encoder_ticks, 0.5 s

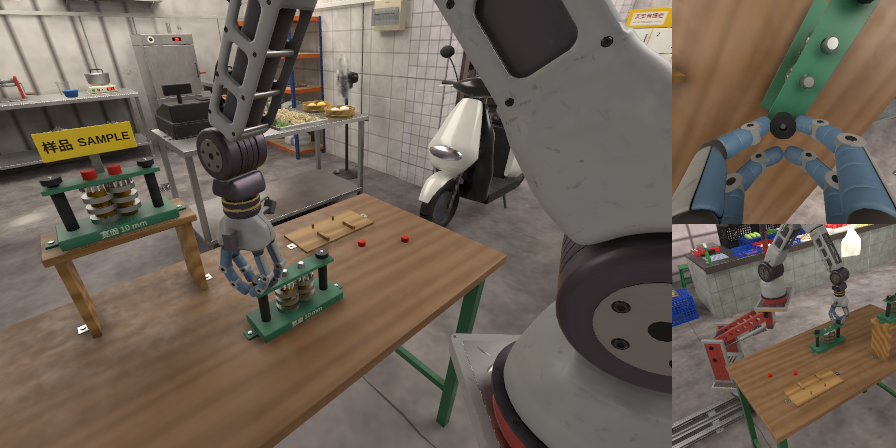R joints 31 32 116 1 31 165, 680 -249 126, 1 0 -100, -96 29 0, 25, tips 19 -21 146, 18 20 147, -18 8 143, -18 -9 143. Torso joints 460. Base. Camera 501 223 516, 5 -87 -49, -100 -5 -2
2398,2414,3373,2056,2403,3931,25,19,-21,146,18,20,147,-18,8,143,-18,-9,143,460,0,0,2048

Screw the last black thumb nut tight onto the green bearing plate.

2401,2403,3380,2057,2410,3739,29,19,-23,147,18,22,147,-18,12,145,-18,-12,144,460,0,0,2048
